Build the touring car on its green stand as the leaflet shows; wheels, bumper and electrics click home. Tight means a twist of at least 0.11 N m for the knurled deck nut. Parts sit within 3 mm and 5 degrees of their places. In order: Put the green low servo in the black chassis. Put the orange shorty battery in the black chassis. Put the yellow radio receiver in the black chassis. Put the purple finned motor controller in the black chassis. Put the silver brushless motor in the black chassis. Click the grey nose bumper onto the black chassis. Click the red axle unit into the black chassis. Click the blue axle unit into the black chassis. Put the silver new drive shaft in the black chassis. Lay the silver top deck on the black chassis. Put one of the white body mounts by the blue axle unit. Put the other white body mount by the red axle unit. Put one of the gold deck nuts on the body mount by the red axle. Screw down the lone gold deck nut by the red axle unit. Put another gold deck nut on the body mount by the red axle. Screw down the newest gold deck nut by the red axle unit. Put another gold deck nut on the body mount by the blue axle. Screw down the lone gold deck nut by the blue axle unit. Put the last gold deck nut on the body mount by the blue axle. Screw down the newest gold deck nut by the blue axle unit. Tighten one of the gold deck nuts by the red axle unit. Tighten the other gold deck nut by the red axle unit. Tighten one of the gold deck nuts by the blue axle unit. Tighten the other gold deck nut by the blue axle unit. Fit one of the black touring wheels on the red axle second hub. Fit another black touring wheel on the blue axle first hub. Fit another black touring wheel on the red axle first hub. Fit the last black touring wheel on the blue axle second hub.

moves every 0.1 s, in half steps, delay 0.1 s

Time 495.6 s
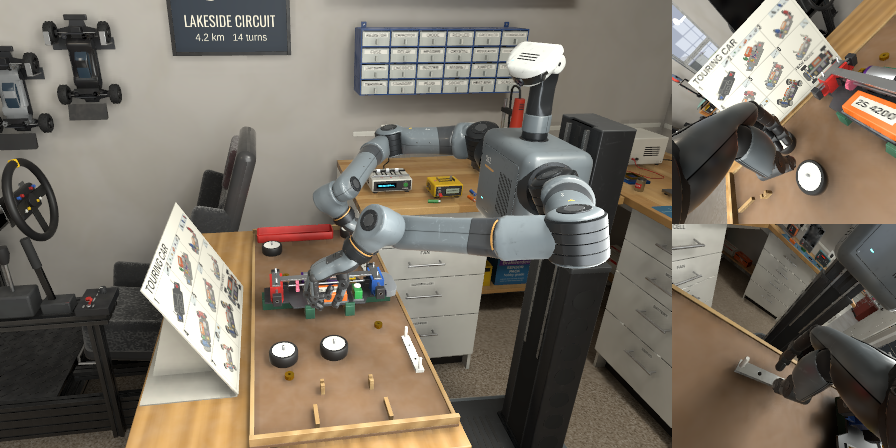C524 R518676572499600500600501506003t517533623i525560625m506544575r487540567e541606637 L494653476500600499600500495016t517469624i525437625m506437624r487460567e595589428

Rt499489503i501514503 L500500500
Rt500473503i503529503
Rt500462499i503538499
Rt501465496i503531496
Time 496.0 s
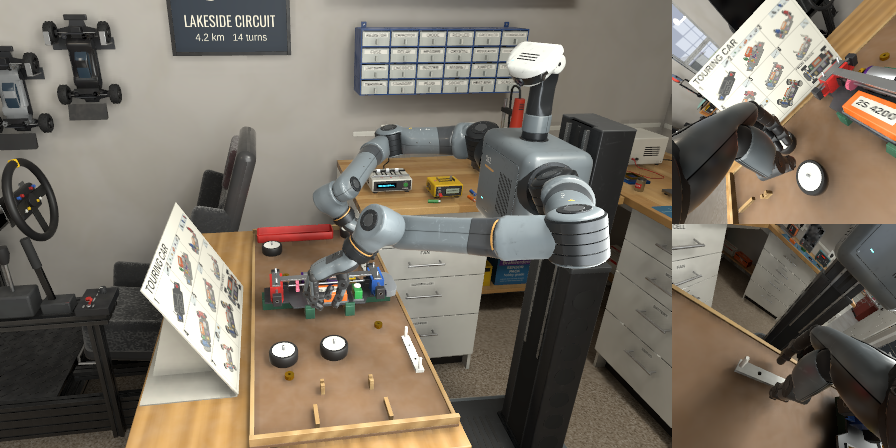C524 R518676572499600500600501506030t516516627i527581628m506544575r487540567e541606637 L494653476500600499600500496016t517469624i525437625m506437624r487460567e595589428

hold
hold
hold
hold
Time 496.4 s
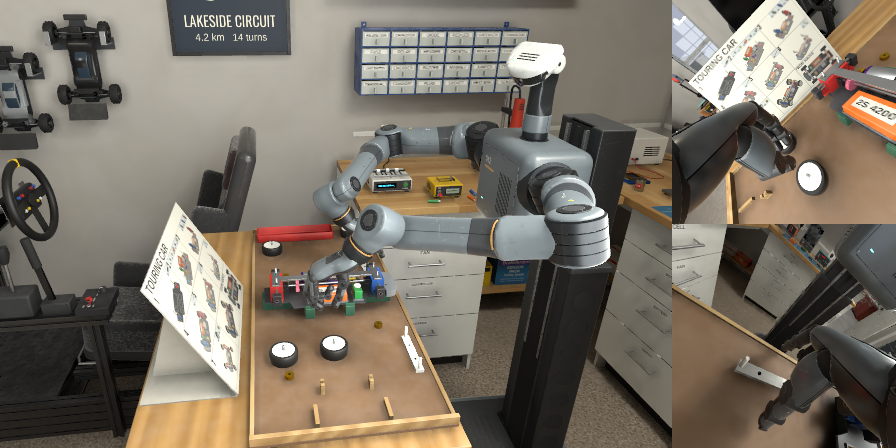C524 R518676572499600500600501506069t517488622i529604624m506544575r487540567e541606637 L494653476500600499600500496016t517469624i525437625m506437624r487460567e595589428

hold
R500502500t500504501i500495500
R500504500t500510502i499490501
Rt500512501i499487500
R500504500t500513498i499488495
R500504500t500511493i499489490
